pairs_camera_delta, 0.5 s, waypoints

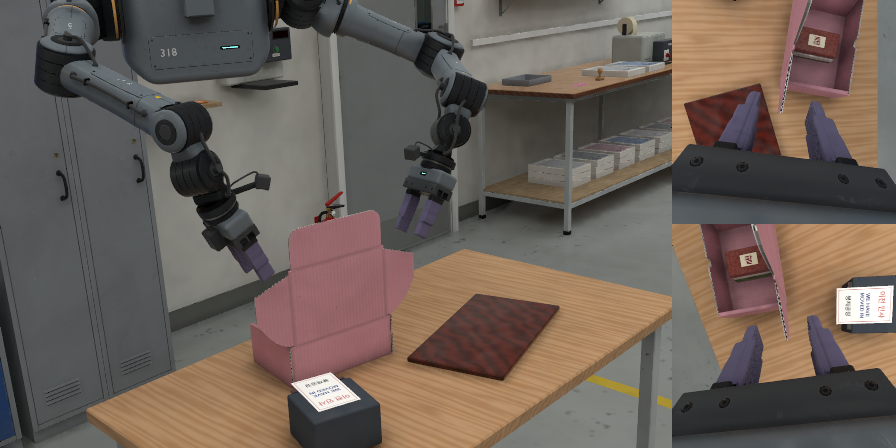R -140 77 1406, 42 77 48, 56 20 -80, 50. L 152 8 1591, -37 93 -3, -56 -20 81, 50. Base. Camera 1502, -6 -96 -28

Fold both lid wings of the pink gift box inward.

R: position x=+24 y=+50 z=+31 rotation rx=+2.6 ry=+0.8 rz=-3.8 | L: position x=-25 y=+59 z=+0 rotation rx=-2.2 ry=-1.0 rz=+4.2 grip=-1 | base forward=+0 left=+0 turn_left=+0.0
